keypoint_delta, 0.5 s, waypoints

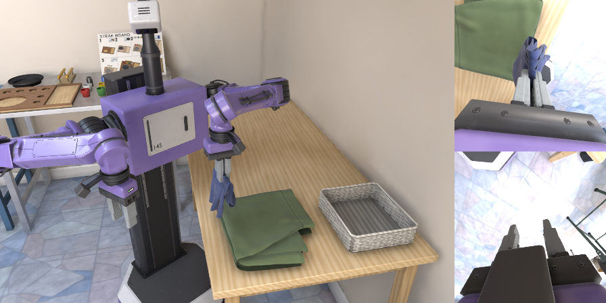R -283 613 753, 0 100 0, 83 0 -56, 45. L -25 578 891, 0 100 0, -94 -1 -35, 9. Base. Camera 815, -1 49 87, 100 2 0

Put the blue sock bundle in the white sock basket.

R500500500 L500500500504500502496500499 B519500500
